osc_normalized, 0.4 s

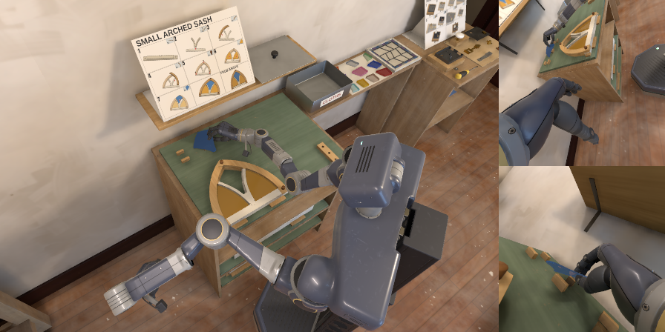R 727 -336 70, 74 19 -64, 63 16 76, 0, tips 14 39 123, 24 52 125, 7 55 124, -10 42 57, -22 42 52. L 521 341 139, -1 0 -100, -9 100 1, 96, tips 15 12 123, 21 -106 124, 4 -106 125, -13 -107 122, -28 -104 102. Base. Camera 145 538 1314, 23 -53 -81, -89 -45 4

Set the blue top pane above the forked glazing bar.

[-0.028, -0.010, 0.275, 0.072, -0.242, -0.014, 1.00, 0.000, 0.000, 0.000, 0.000, 0.000, 0.000, 0.000, 0.000, 0.000, -0.006, 0.007, -0.010, 0.000, 0.000, 0.000, 0.000, 0.000, 0.000, 0.000, 0.000, 0.000, -1.00, 0.000, 0.000, 0.000, 0.000, 0.000, 0.000, 0.000, 0.000, 0.000, 0.000, 0.000, 0.000, 0.000, 0.000, 0.000, 0.000, 0.000, 0.000]
